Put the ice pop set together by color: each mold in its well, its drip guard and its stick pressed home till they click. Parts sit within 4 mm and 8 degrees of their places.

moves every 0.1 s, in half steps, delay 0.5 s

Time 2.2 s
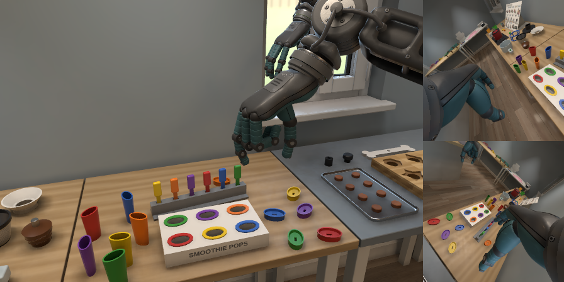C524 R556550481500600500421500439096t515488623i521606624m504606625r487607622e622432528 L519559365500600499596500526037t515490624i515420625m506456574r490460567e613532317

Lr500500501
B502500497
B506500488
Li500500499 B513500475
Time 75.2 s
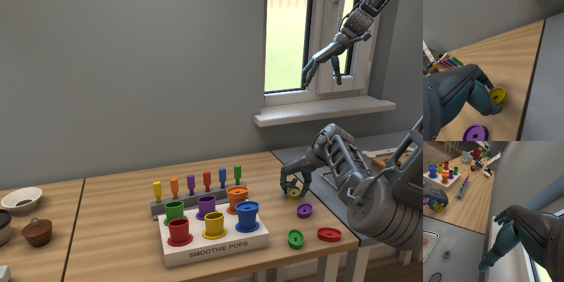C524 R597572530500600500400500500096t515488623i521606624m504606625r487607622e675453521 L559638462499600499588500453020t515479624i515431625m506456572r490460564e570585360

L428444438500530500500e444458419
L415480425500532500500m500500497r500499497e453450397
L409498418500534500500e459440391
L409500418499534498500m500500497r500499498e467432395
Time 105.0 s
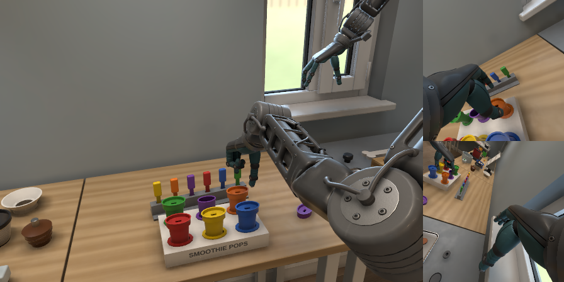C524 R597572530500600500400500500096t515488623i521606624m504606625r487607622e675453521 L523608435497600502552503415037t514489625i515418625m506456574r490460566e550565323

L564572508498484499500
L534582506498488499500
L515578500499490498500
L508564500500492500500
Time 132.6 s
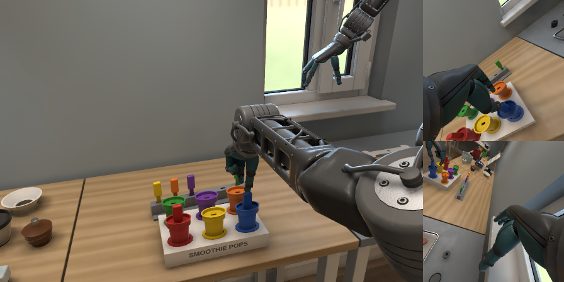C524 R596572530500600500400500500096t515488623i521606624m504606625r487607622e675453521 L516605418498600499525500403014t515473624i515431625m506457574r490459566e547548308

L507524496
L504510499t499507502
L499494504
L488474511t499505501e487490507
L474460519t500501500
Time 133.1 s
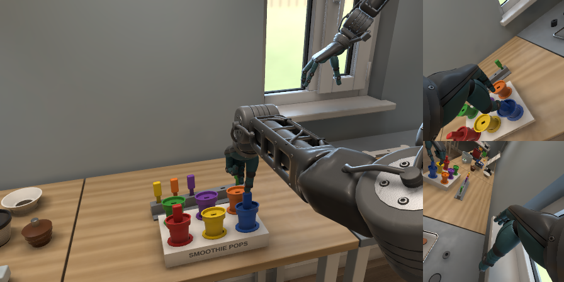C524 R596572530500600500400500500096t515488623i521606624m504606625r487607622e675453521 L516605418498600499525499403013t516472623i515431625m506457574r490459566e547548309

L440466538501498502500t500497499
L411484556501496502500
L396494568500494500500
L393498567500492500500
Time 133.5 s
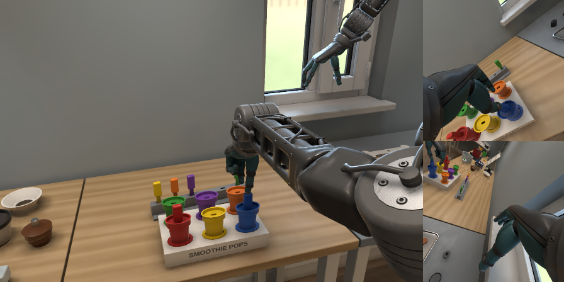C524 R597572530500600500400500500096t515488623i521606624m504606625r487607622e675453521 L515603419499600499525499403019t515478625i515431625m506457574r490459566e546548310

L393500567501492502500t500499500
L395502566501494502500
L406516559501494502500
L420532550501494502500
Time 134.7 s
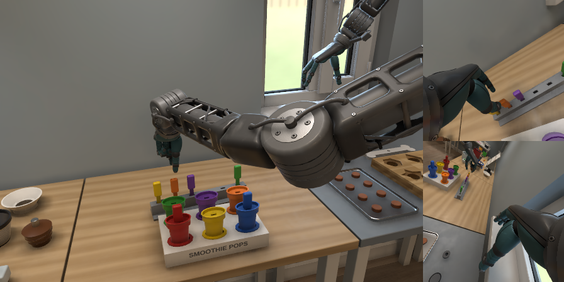C524 R597572530500600500400500500096t515488623i521606624m504606625r487607622e675453521 L469609449499600499534499406016t515475624i515431625m506457574r490459566e532553357

hold
L500514500t500495500i500505500
L500530500
L502534499498500501500t500495500i500505500
L500528500t500495500i500506500e502502506
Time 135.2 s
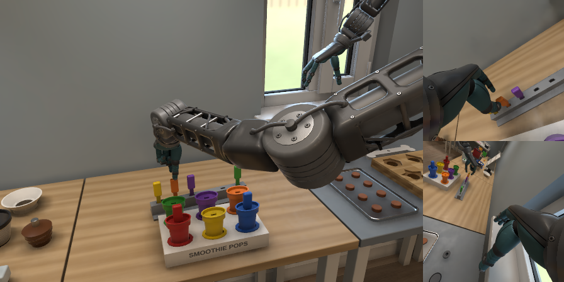C524 R597572530500600500400500500096t515488623i521606624m504606625r487607622e675453521 L468612449498600499534500406016t515475624i515431625m506457574r490459566e533553358

L500518500t500496500i500506500e501498502
L499510498t500496500i501506500
L500504500t500495500i501506500
Lt500495500i501506500
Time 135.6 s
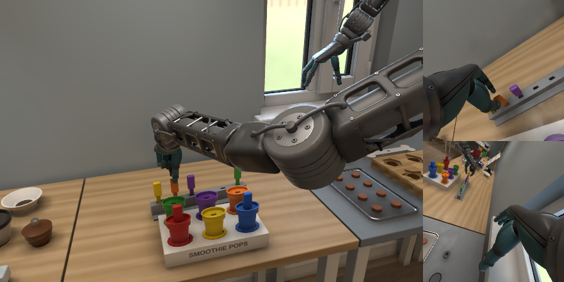C524 R597572530500600500400500500096t515488623i521606624m504606625r487607622e675453521 L468616449498600499534499406009t515470624i515435626m506457574r490459566e534555359

Lt500497499i500504499
Lt501493497i501508496m500500497r500500498
Lt501492497i501508496r500500497
L500496500t501489497i502510497m500500497
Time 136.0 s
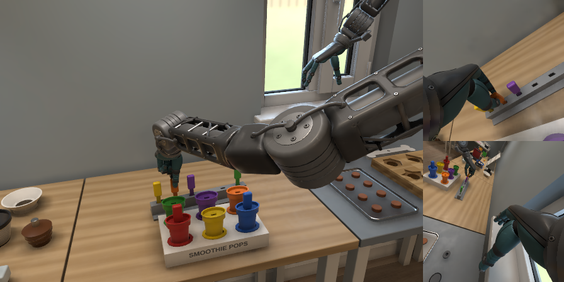C524 R597572530500600500400500500096t515488623i521606624m504606625r487607622e675453521 L468619449498600498534499406002t515466625i516441626m506457574r490459566e534554360

L500472500m500500497r500500497
L500442500m500500497r500500497
L505408497500502500500m500500497
L519390493500504500500m500500497r500500497
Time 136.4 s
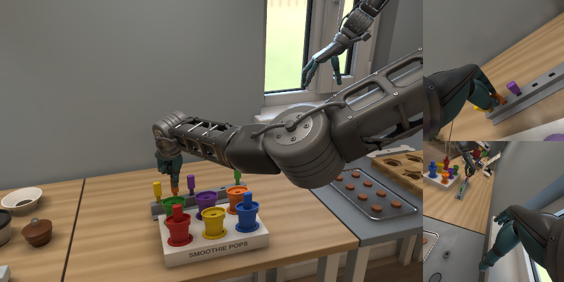C524 R597572530500600500400500500096t515488623i521606624m504606625r487607622e675453521 L468619449498600498534499406001t515466624i516443625m506457572r490459564e534554360

L549406481500506500500
L583436468499506498500m500500497r500499497
L607468458499506498500e514500410
L615492456499508498500e522502410
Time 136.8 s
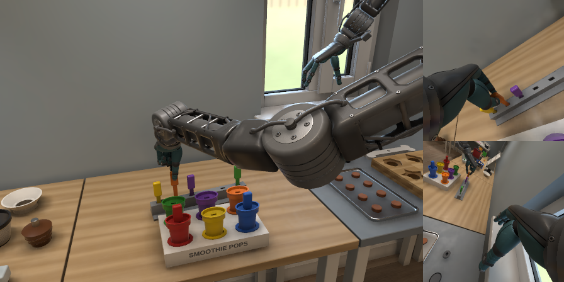C524 R597572530500600500400500500096t515488623i521606624m504606625r487607622e675453521 L469607448498600498534499406000t515465625i516443626m506456569r490459561e532551356

L611502459499508498500m500499498r500499499
L602504463501506498500
L583504468
L564506475499502498500
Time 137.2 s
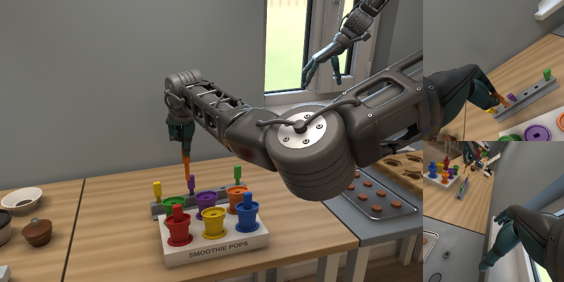C524 R597572530500600500400500500096t515488623i521606624m504606625r487607622e675453521 L485592442497600498530499405000t515465625i516443626m506456566r490459558e532549340

L544508485
L527508491499502498500
hold
L502502499
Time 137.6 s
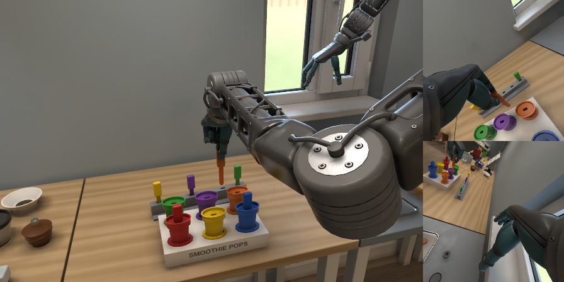C524 R597572530500600500400500500096t515488623i521606624m504606625r487607622e675453521 L506592434497600499526500403001t515465625i516443626m506455564r490458557e538550325

hold
hold
Lt502491498
hold
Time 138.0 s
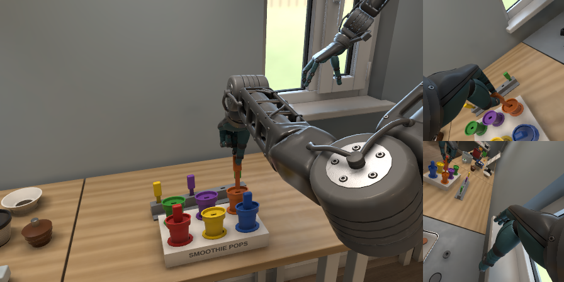C524 R597572530500600500400500500096t515488623i521606624m504606625r487607622e675453521 L513594432498600499525499403001t515465625i516443626m506455564r490458557e540550321

hold
L500506500503494503500
L500510500505488505500
L502510499
L500508500
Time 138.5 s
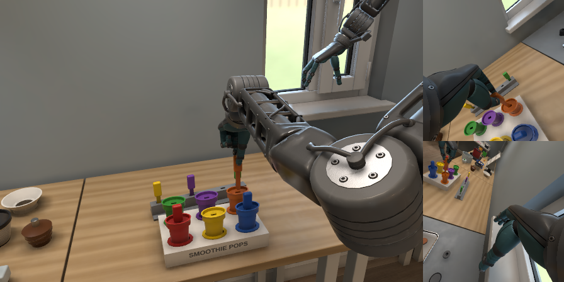C524 R597572530500600500400500500096t515488623i521606624m504606625r487607622e675453521 L513594432498600499525499403001t515465625i517443626m506455564r490458557e540550321

L498510501
L499514498
L501512498
hold
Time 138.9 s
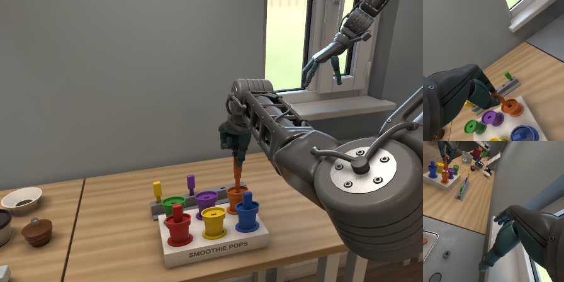C524 R597572530500600500400500500096t515488623i521606624m504606625r487607622e675453521 L513595432496600501530502405001t516465625i517443626m506455564r490458557e541551320

hold
L502500499500500500500
L500492500
L499488498
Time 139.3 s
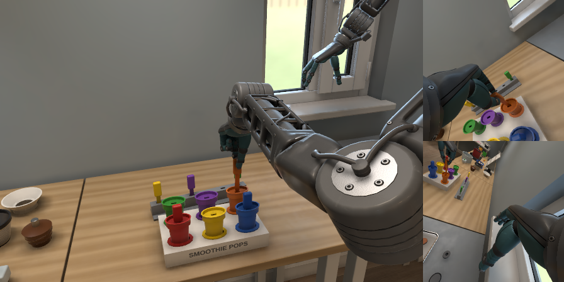C524 R596572530500600500400500500096t515488623i521606624m504606625r487607622e675453521 L512596432496600501530503405001t516465625i517443626m506455564r490458557e541552320

L499484498
L500486500
L500488500
hold
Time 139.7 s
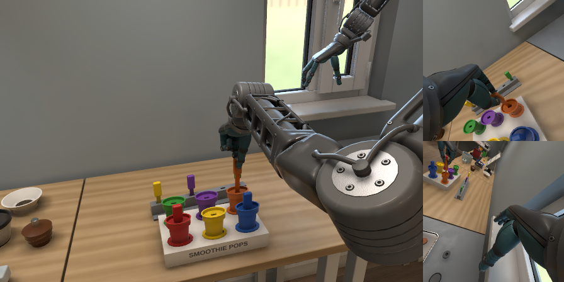C524 R597572530500600500400500500096t515488623i521606624m504606625r487607622e675453521 L513596432496600501530503405001t516465625i517443626m506455564r490458557e541552320

L500498500
hold
hold
hold
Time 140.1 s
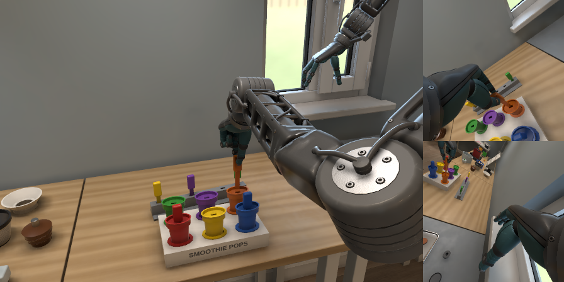C524 R597572530500600500400500500096t515488623i521606624m504606625r487607622e675453521 L513593432496600501530503405001t516465625i517443626m506455564r490458557e541551320

L500504500498502499500t503490497i501509497
L501510502498504499500
L501514502498504501500
L500516500
L499518498t500490497
L500516500
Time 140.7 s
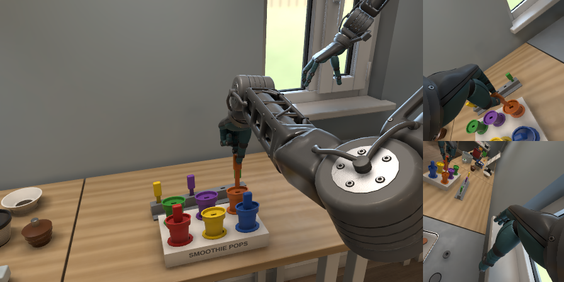C524 R597572530500600500400500500096t515488623i521606624m504606625r487607622e675453521 L513593432496600501530502405001t516465625i517443626m506455564r490458557e540551320

L502510499
hold
hold
hold
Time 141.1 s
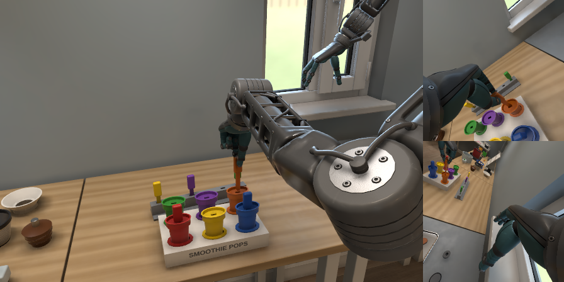C524 R597572530500600500400500500096t515488623i521606624m504606625r487607622e675453521 L512596432496600500528501404001t517465625i516443626m506455564r490458557e541552320

L500520500
L500540500
L500548500
L500544500
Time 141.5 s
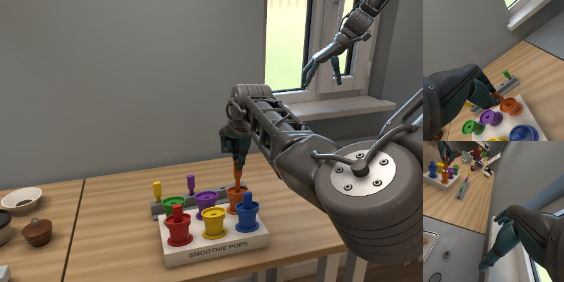C524 R597572530500600500400500500096t515488623i521606624m504606625r487607622e675453521 L513598432496600500528501404001t517465625i516443626m506455564r490458557e541552320

L500534500
L500522500
L500510500
hold
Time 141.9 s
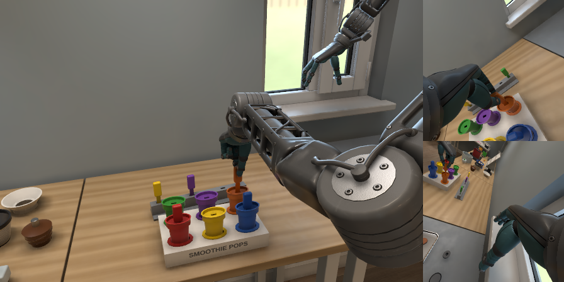C524 R597572530500600500400500500096t515488623i521606624m504606625r487607622e675453521 L513605432496600500527501404001t517465625i516443626m506455564r490458557e542554321

hold
Lt500495499i501505499
L500500500t501500500i500501500
Lt500502500i500498500
